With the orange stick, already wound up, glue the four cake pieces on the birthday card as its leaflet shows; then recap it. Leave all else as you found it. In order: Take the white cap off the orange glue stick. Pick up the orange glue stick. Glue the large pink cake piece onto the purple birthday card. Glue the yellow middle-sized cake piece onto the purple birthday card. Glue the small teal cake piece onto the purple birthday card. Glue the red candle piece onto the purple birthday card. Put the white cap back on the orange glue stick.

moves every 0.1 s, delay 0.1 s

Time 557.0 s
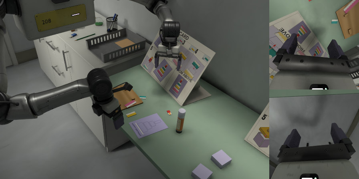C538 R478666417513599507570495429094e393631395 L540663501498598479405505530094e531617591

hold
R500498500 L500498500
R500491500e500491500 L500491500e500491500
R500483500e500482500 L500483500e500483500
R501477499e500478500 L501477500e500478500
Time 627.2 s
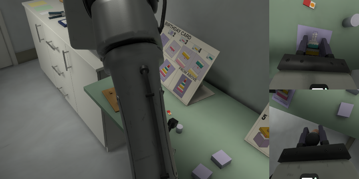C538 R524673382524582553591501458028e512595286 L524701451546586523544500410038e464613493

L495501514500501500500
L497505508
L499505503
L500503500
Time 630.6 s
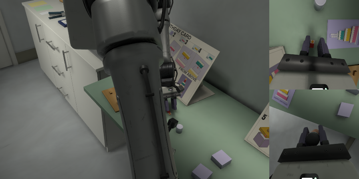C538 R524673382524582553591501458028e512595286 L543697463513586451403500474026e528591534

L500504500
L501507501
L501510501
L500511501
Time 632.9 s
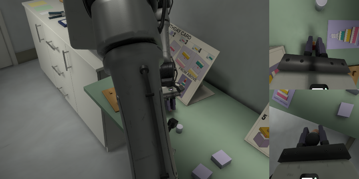C538 R524673382524581553591501458028e512595286 L543695463515586451404500471013e528591535

L493494493499473500500
L494498492500468499500
L494500493500466499500
L493500494500465500500e453518483
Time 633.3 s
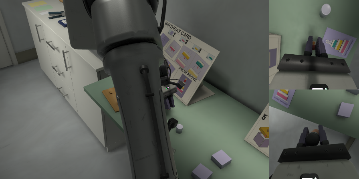C538 R524673382524582553591501458028e512595286 L540691460534586462426500433013e503597534

L492500494501465500500
L492500493501466499500
L491501493500466499500
L491501494500465500500
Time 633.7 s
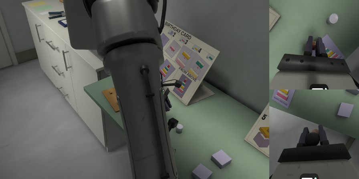C538 R524673382524582553591501458028e512595286 L537691458549586484469500405013e485604524

L491500494500465500500
L490501493500467500500
L490503494500469500500
L491506495501473500500
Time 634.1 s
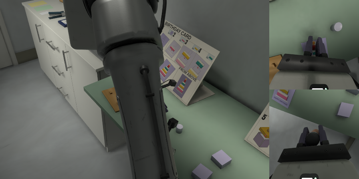C538 R524673382524582553591501458028e512595286 L533691455551586506513499401013e475609512

L494511496501481500500
L496516497500489500500
L499514499
L500510500500499500500
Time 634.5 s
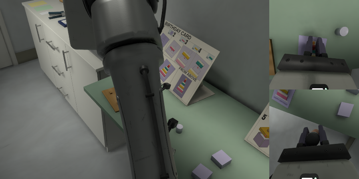C538 R524673382524582553591501458028e512595286 L530696454547586522543500410013e469613500

L500505500
L500502500
hold
hold
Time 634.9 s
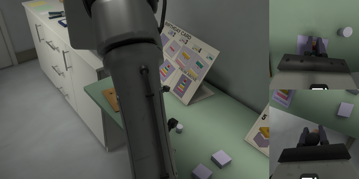C538 R524673382524582553591501458028e512595286 L530699454547586522543500410013e470613499

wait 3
L500501499
L500503499
L500505499
L500505500
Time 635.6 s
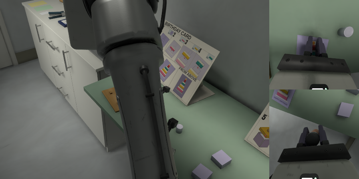C538 R524673382524582553591501458028e512595286 L530700454547586522543500410013e470614498

L500506500
L500506500
L500504500
hold
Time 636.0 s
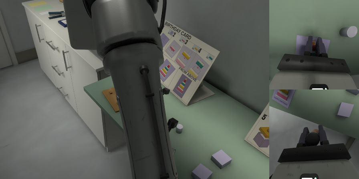C538 R524673382524582553591501458028e512595286 L530702454547586522543500410013e471614497

hold
L500502500500500500510
L500502500500500500507
hold
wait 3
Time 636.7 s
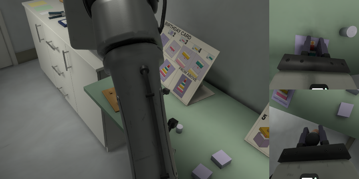C538 R524673382524582553591501458028e512595286 L530702454547586522543500410021e471614497

L500500500
L500497500
L502494497
L505495492
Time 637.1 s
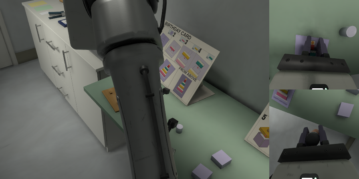C538 R524673382524582553591501458028e512595286 L530701453547586522543500410020e471614497

L506499491
L504503494
L501504498
L500503500
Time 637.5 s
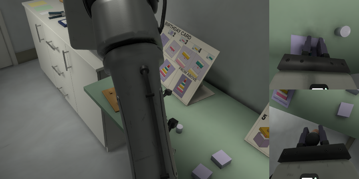C538 R524673382524582553591501458028e512595286 L532701450547586522543500410020e472615495

L500502500
hold
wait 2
R498499500504502502500 L500495500500500500536
R496497501509506506500 L500488500
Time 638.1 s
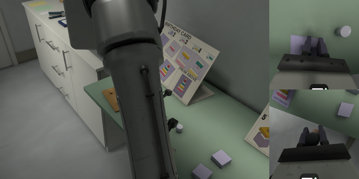C538 R524673382524581553591501458028e512595286 L532701450547586523543500410020e472616495

R492495501515511511500 L502480498500504500500
R490493503521514514500 L507476495500509499500
R489492503525516515500 L514479490500517498500
R488492502526517516500 L519485485500525497500
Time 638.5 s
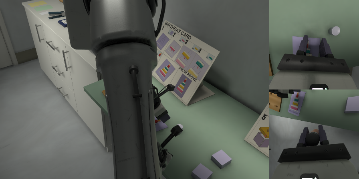C538 R520670383521569569580529447028e504594283 L534692449549585518534500406041e471614499

R488492502526518517500 L523490483500530497500
R489491502526518517500 L523494482500531497500
R489490501526518517500e452502512 L520498485500527497500
R490491500526518517500 L515501488500521498500
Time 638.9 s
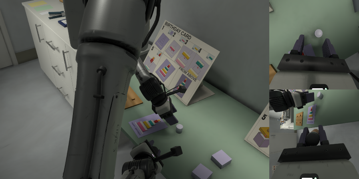C538 R514666384529541587548572450028e477595286 L545689441556583492486500401056e486614509

R491491500526518517500 L508504493500512499500
R490491501527518517500 L503505497500505499500
R490491500526518516500 L500504499
R491491499526518517500
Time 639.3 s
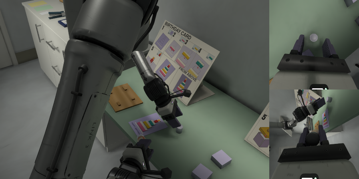C538 R511663384544518588519594472028e466596291 L547690439556582486475500403056e490614510

R491492499526518517500
R491492499526518517500
R491492499526517517500
R491493498526517516500e484503517
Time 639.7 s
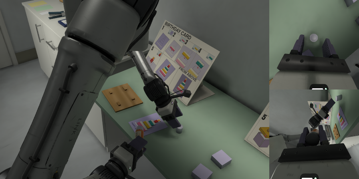C538 R506658383567497574487598516028e454597301 L547690439556582486475500403056e490614510

R492494497525517516500
R492495497524516515500
R493496498518512511500
R495497499511508508500
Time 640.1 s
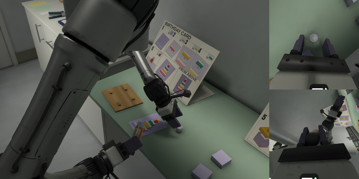C538 R503656382583491556476584549028e448598306 L547690439556582486475500403056e490614510

R499498499505504504500
R500500500
hold
hold
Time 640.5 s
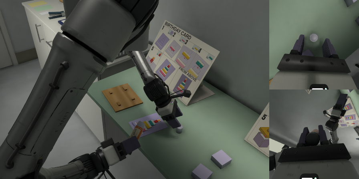C538 R502656382586492551475579556028e446597308 L547690439556582486475500403056e490614510

hold
hold
L501503500
L503506499
L506512498
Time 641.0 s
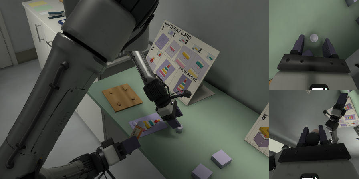C538 R502656382586492551475579556028e446597308 L548692439556582486475500403056e490614509

L509516497
L509518497
L508518498
L506514498
